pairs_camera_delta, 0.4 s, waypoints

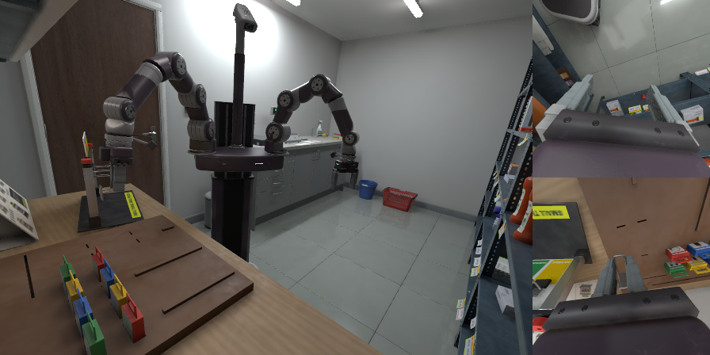R -447 25 717, -15 97 18, 70 23 -67, 21. L 358 42 1116, -7 96 28, 95 -2 31, 94. Base. Camera 438, 7 -96 -28

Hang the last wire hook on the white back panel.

R: position x=-53 y=-92 z=+96 rotation rx=+0.7 ry=+3.6 rz=+0.9 grip=-21 | L: position x=+0 y=+0 z=+0 | base forward=+0 left=+0 turn_left=+0.0
